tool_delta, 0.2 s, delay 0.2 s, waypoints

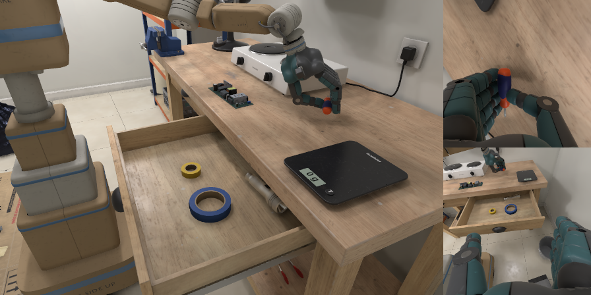R -420 231 369, 77 57 30, 31 9 -95, 156, tips 0 -96 181, 43 93 184, 14 93 184, -14 93 184, -43 93 184. L 286 368 817, 45 89 -10, -87 46 20, 13, tips 0 -9 167, 43 -48 186, 14 -48 186, -14 -48 186, -43 -48 186. Camera 564, -1 54 84, 100 1 0

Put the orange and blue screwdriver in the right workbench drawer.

R499500500500500500500 L499498469500500500487t500488493i500514498m500514498r500514498l500514498
